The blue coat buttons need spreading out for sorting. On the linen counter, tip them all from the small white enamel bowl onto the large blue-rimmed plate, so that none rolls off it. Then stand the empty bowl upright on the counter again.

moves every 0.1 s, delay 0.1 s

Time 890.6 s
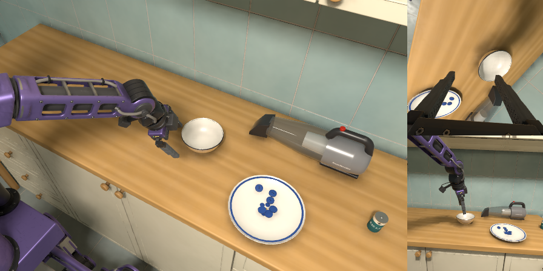C549 R482678402528591530508467594080e395587338

done
